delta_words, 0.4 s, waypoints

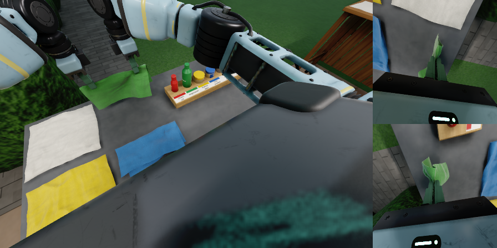R -207 329 441, -1 100 0, 54 0 -84, 2. L -349 329 350, 0 100 1, -53 0 85, 2. Base. Head -31 61. Camera 1285, 0 87 49, 100 0 0

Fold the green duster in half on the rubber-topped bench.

R up 6 tipaway 0 open 2 L up 5 tipaway 0 close 2 B500500500
